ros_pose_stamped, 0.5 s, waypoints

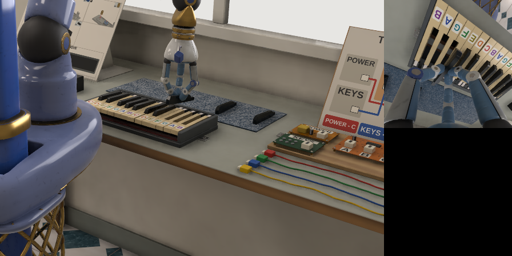R 375 -203 94, -9 2 -100, 25 97 -1, 5, tips 0 -16 146, 4 6 145, -7 5 144. Base. Camera -1140 -750 611, 89 29 -35, 33 -94 5
pose: {position: {x: 0.3754, y: -0.2029, z: 0.0940}, orientation: {x: -0.126, y: -0.991, z: -0.003, w: 0.045}}
gripper: {position: 0.0047}
thumb: {thumb_x: 0.0000, thumb_y: -0.0158, thumb_z: 0.1456}
index: {index_x: 0.0036, index_y: 0.0055, index_z: 0.1452}
middle: {middle_x: -0.0070, middle_y: 0.0052, middle_z: 0.1440}
base: {forward: 0.0000, left: 0.0000, turn_left: 0.000}

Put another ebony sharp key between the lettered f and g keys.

pose: {position: {x: 0.3662, y: -0.2037, z: 0.0860}, orientation: {x: -0.126, y: -0.991, z: -0.005, w: 0.053}}
gripper: {position: 0.0152}
thumb: {thumb_x: 0.0000, thumb_y: 0.0060, thumb_z: 0.1330}
index: {index_x: -0.0201, index_y: -0.0118, index_z: 0.1233}
middle: {middle_x: 0.0156, middle_y: -0.0090, middle_z: 0.1259}
